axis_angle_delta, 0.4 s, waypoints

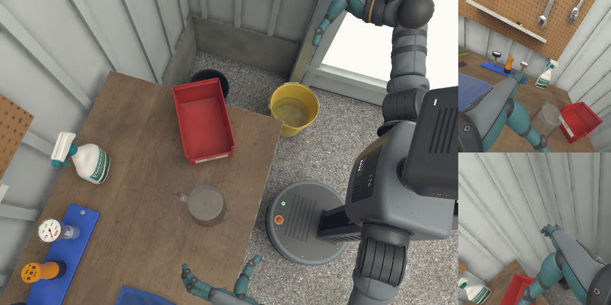R 382 -255 447, 76 42 -50, 52 -85 6, 96, tips 15 -36 106, 21 129 107, 4 130 108, -13 131 105, -31 125 83. L 387 286 246, 40 -80 -45, -91 -41 -7, 96, tips 15 36 107, 21 -130 107, 4 -130 108, -13 -131 105, -30 -123 86. Camera 383 260 1021, 8 -27 -96, -95 -30 1

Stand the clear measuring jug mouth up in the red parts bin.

right position: 0.0 0.0 0.0; rotation: 0.19 -0.94 0.28 0.1; thumb: 0.0 0.0 0.0; index: 0.0 0.0 0.0; middle: 0.0 0.0 0.0; ring: 0.0 -0.1 0.0; little: 0.0 0.0 -0.1
left position: 6.0 -4.3 -8.3; rotation: -0.52 0.46 -0.72 6.2; thumb: 0.0 0.0 0.1; index: 0.0 0.0 0.1; middle: 0.0 0.0 0.0; ring: 0.0 0.0 0.0; little: -0.1 -0.2 -0.3
